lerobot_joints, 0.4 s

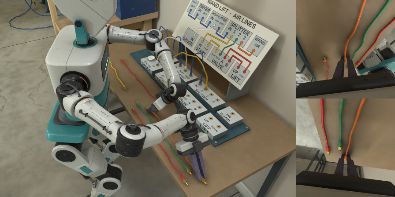R joints 92 45 -110 95 -123 85 -63, 555 -370 817, 29 -50 -82, 87 50 0, 12. L joints 90 -7 -111 67 -62 101 33, 345 12 817, -46 35 -82, -62 -79 0, 12. Torso joints 304. Base. Camera 344 -983 1783, -1 75 -67, 100 2 0
{"right_j1.pos": 91.5, "right_j2.pos": 44.8, "right_j3.pos": -110.2, "right_j4.pos": 94.9, "right_j5.pos": -123.3, "right_j6.pos": 85.3, "right_j7.pos": -62.8, "right_grip.pos": 9, "left_j1.pos": 90.2, "left_j2.pos": -6.7, "left_j3.pos": -110.6, "left_j4.pos": 66.9, "left_j5.pos": -62.0, "left_j6.pos": 100.8, "left_j7.pos": 32.7, "left_grip.pos": 9, "t1.pos": 303.7, "forward.pos": 0.0, "left.pos": 0.0, "turn_left.pos": 0.0}

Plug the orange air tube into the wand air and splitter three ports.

{"right_j1.pos": 93.7, "right_j2.pos": 47.8, "right_j3.pos": -106.8, "right_j4.pos": 95.1, "right_j5.pos": -118.8, "right_j6.pos": 83.2, "right_j7.pos": -66.1, "right_grip.pos": 0, "left_j1.pos": 94.9, "left_j2.pos": -3.2, "left_j3.pos": -109.1, "left_j4.pos": 74.7, "left_j5.pos": -63.2, "left_j6.pos": 98.5, "left_j7.pos": 36.2, "left_grip.pos": 0, "t1.pos": 303.8, "forward.pos": 0.0, "left.pos": 0.0, "turn_left.pos": 0.0}
